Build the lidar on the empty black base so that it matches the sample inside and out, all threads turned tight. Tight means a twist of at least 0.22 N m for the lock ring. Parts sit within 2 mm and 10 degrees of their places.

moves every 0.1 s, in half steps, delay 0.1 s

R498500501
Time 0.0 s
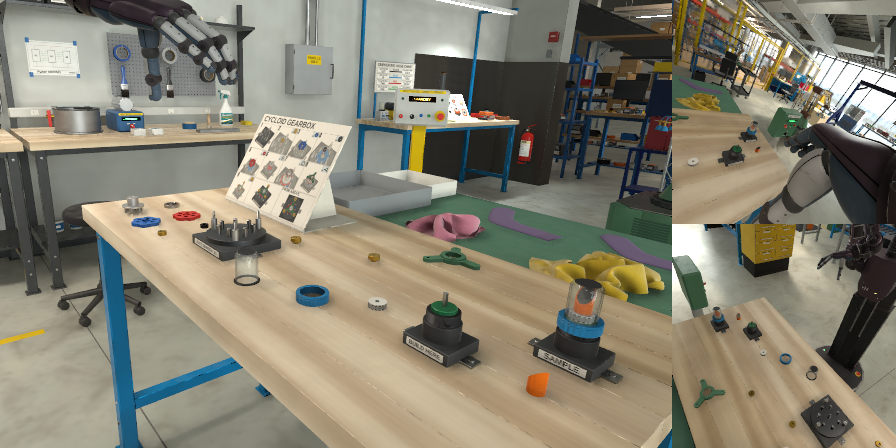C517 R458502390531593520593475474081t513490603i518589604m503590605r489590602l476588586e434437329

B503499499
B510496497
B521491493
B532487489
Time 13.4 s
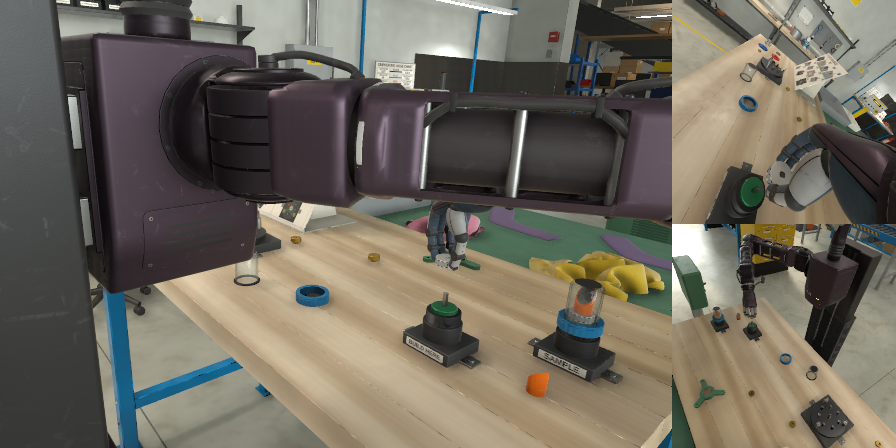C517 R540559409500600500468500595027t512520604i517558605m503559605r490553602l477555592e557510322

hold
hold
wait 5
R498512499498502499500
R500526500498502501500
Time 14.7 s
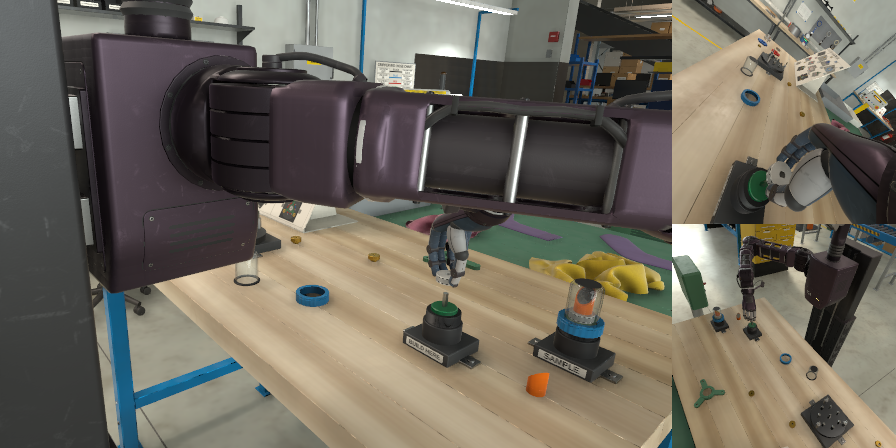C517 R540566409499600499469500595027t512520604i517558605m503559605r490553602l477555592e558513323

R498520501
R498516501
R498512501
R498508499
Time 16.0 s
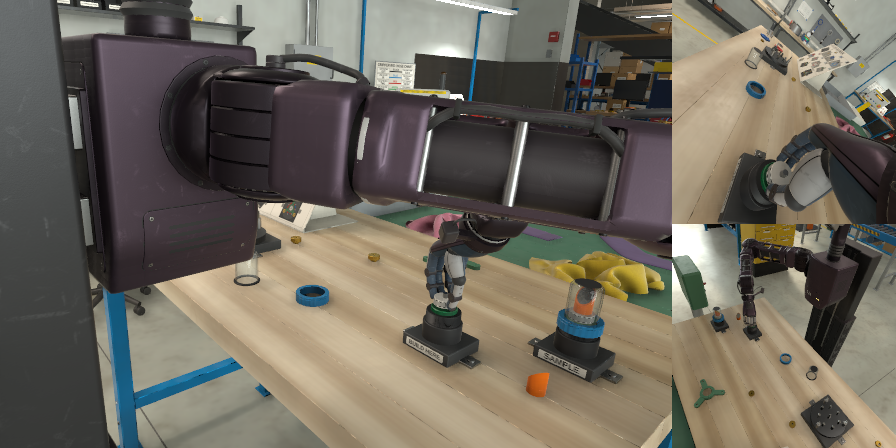C517 R540575409499600499469501595027t512520604i517558605m503560605r490553602l477555592e558515324

R498504499
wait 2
Rt500508498i500495499m501496499
R498498501t500503500i500498500m500499500
Rt500499500i500501500m500501500r500501500l500501500
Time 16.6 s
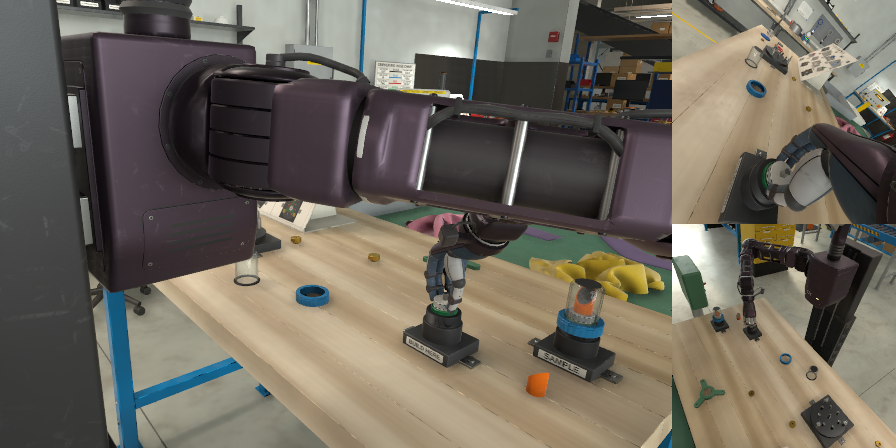C517 R540575408499600499470500595027t512520604i518558605m503560605r490553602l477555592e558515324

Rt500497500i500503500m500503500r500504500l500504500
Rt500495500i500505500m500505500r500506500l500506500
Rt500492500i500508500m500507500r500511500l500512500
Rt500494500i500506500m500504500r500511500l500510500
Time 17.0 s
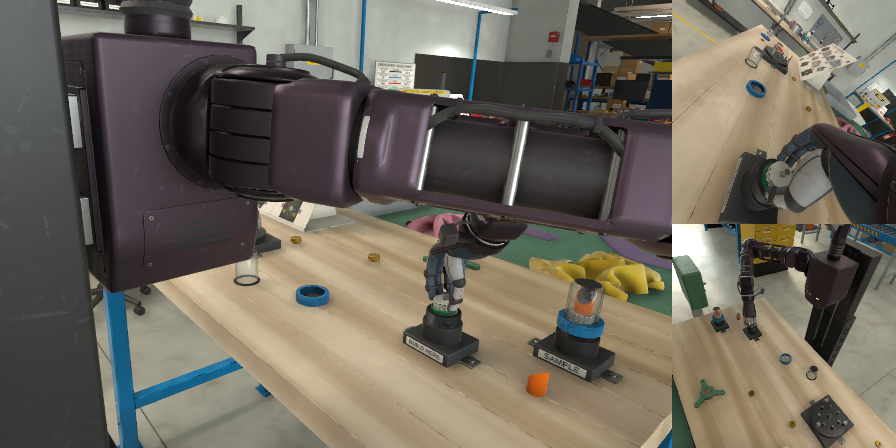C517 R540575408499600499470500595038t512514604i518564605m503565605r490560602l477562592e558515324

Rt501497500i500503500l500508500
R498494501t501500500r500503500l500503500
R498476499
R503458497501506496500
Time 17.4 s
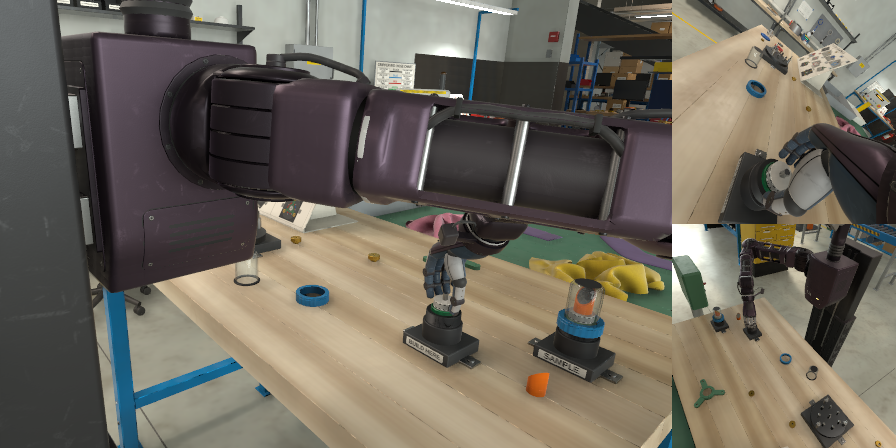C517 R540574408499600499469501595043t513512604i518567605m503567605r490567602l477569592e558515323

R509450488504518486500
R519460476507532475500
R531480461511546466500
R542498451516554463500
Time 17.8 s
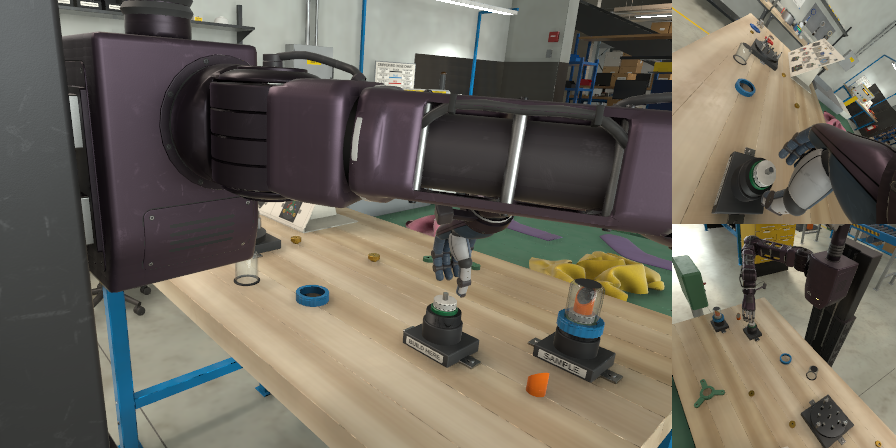C517 R544565405511599502485500599043t513512604i518567605m503567605r490567602l477569592e555513315

R549512447519560468500
R554520446520562479500
R556526445519564499500
R556530447514564518500
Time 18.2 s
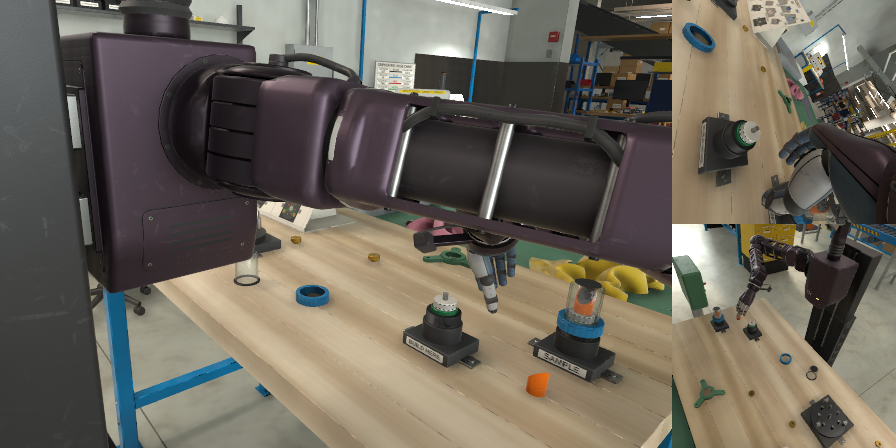C517 R557569392530595505532485594043t513512604i518567605m503567605r490567602l477569592e548516303

R551534456508558531500
R542536466503550536500
R531536477500542531500
R519532484498534524500
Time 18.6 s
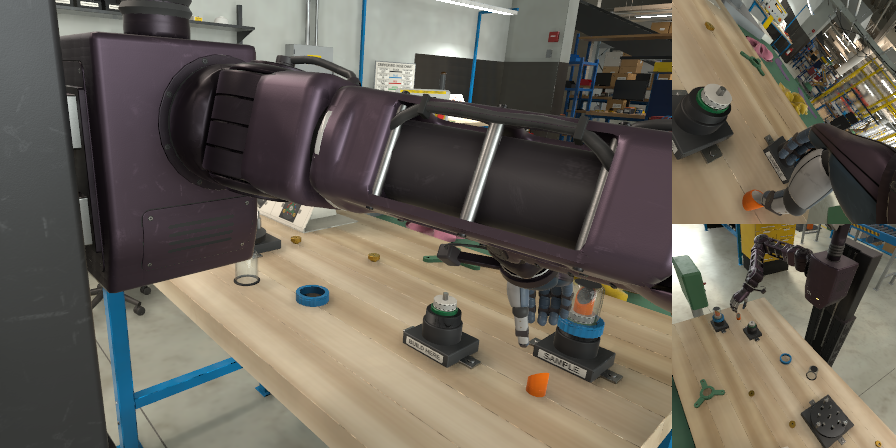C517 R565575385511599502563492577043t513512604i518567605m503567605r490567602l477569592e546516301

R508524492498522516500
R502516499499514510500
R500508500
R499502502499502502500
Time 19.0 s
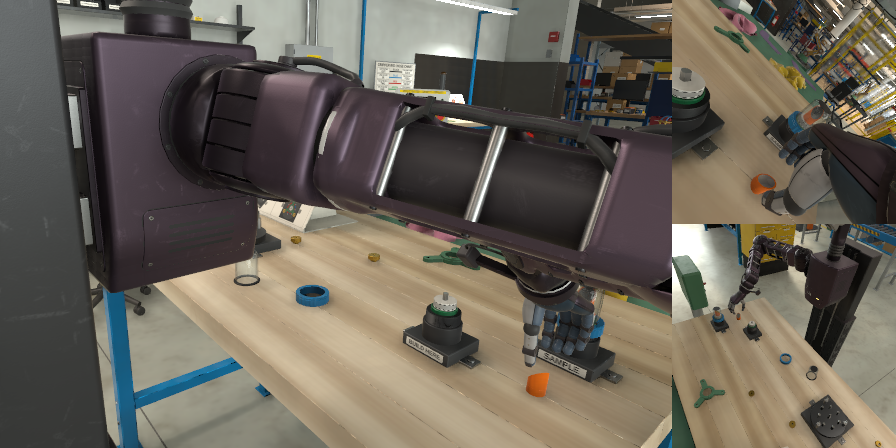C517 R566580383500600500575500567043t513512604i518567605m503567605r490567602l477569592e547517302

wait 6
R499500502
hold
hold
R500516500
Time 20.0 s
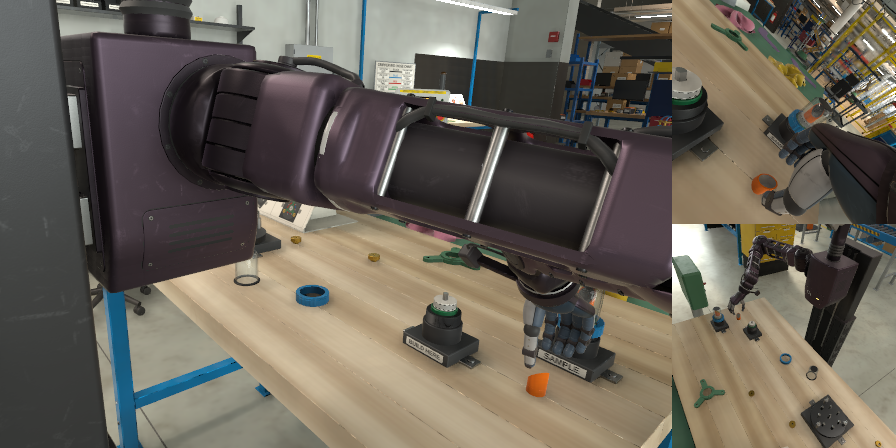C517 R566580383500600500575500566043t513512604i518567605m503567605r490567602l477569592e547517303

R502530499
R504538499
R502536501
R499528502
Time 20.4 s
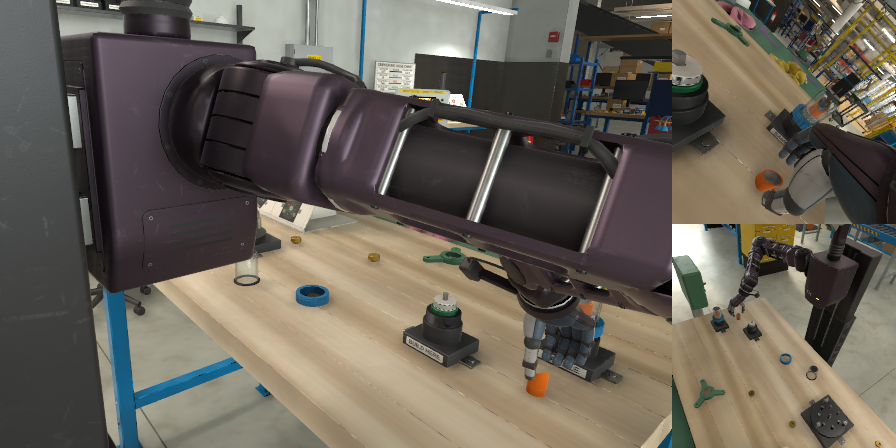C517 R567587383500600500575500566043t513512604i518567605m503567605r490567602l477569592e548519304

R498518501
R498508501
hold
hold
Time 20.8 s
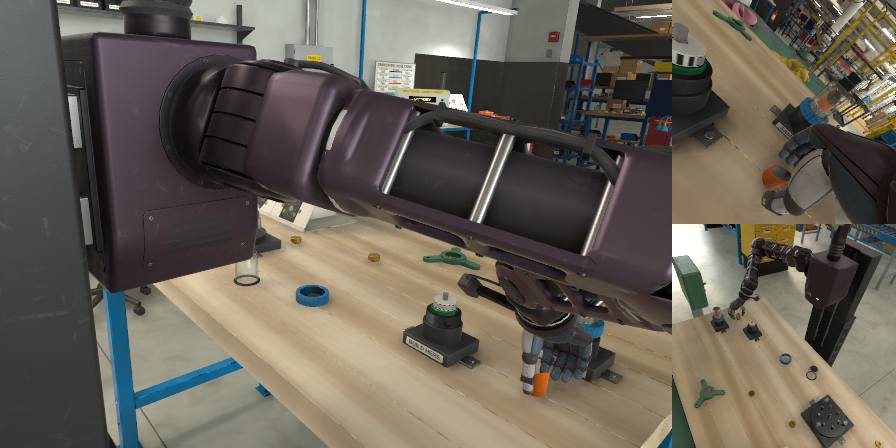C517 R567590383500600500575500566043t513512604i518567605m503567605r490567602l477569592e548520305

hold
R496506501t500512500i500488500m500488500r500488500l500490500
R494512500
R494510500t500512500i500487500m500488500r500487499l500490499
Rt500503500i500494500l500496499
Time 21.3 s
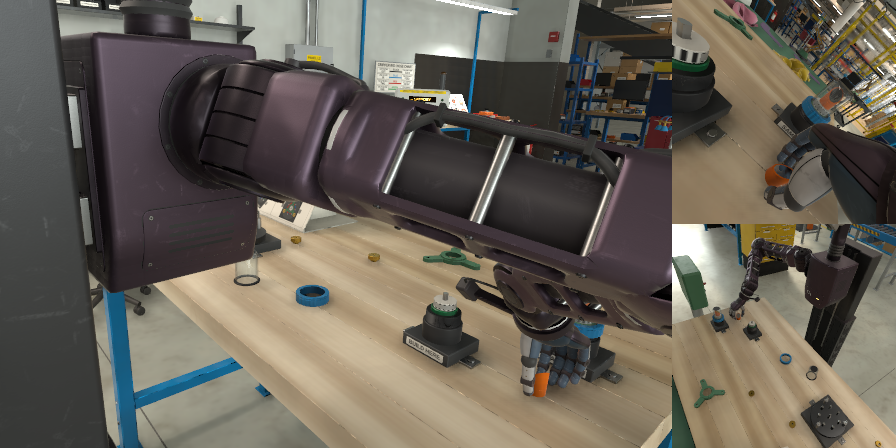C517 R566591383500600500575500566021t513523605i518556606m503555605r490555602l477559592e548520305

Rt500499500i500499500m501500500r500494500l500493500
Rt500504499i500498499m500500499l500494500
Rt501510497i500496498m500499499
Rt501512497i500494498m500497499
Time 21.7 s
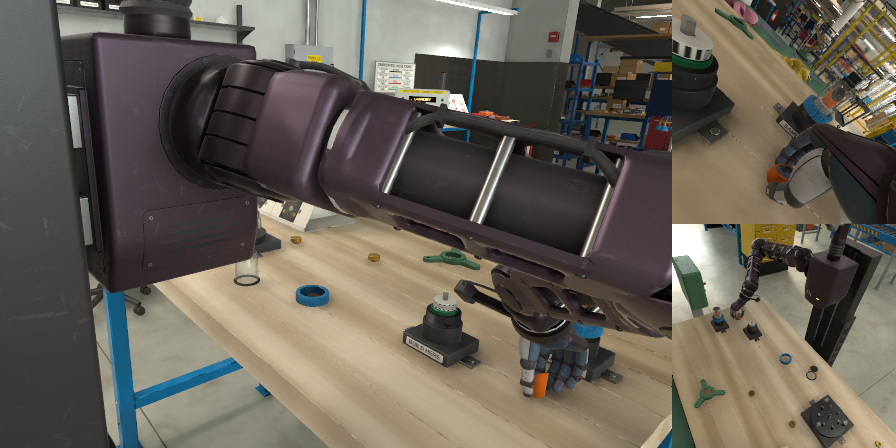C517 R566591383500600500575500566019t513523604i518554605m503555605r490550602l477552592e548520305

hold
Ri499492498m500496499r500499500l500498500
Rt501510497
hold
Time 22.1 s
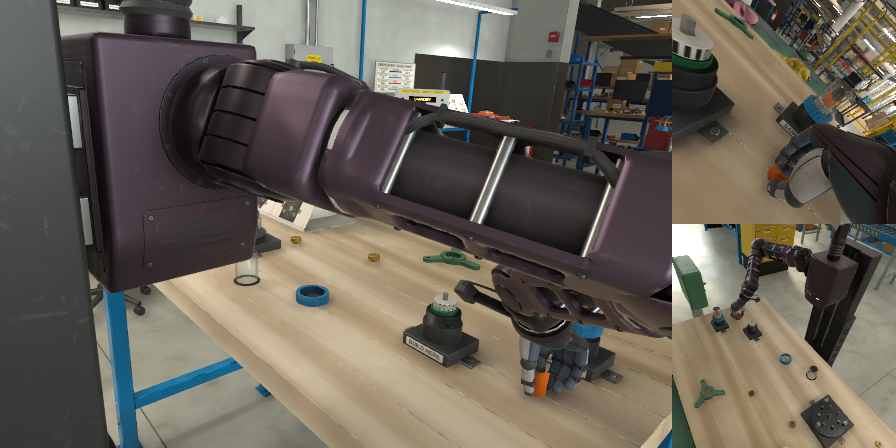C517 R566591383500600500575500566018t513524604i518554605m503554605r490549602l477551591e548520305

Rm501496499
hold
hold
R498484501500496500500
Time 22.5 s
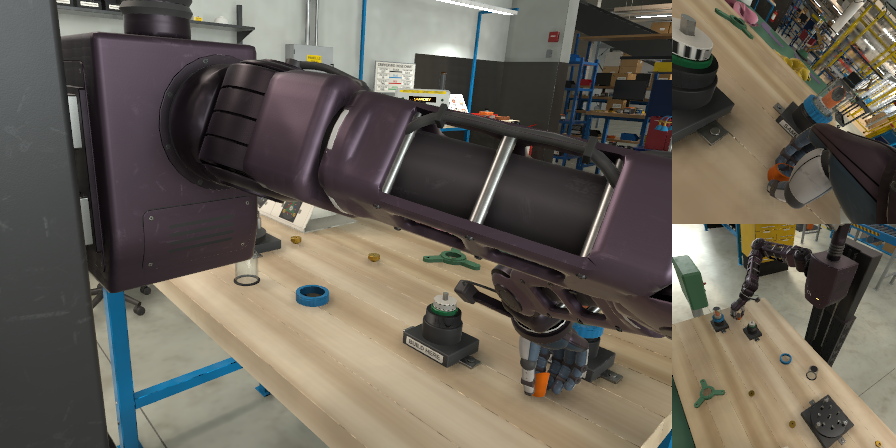C517 R566591383500600500575500566018t513524604i517554605m504554605r490549602l477550591e548520305

R497470503500488500500
R491462510500470500500
R484460514500452500500
R478460521500438500500
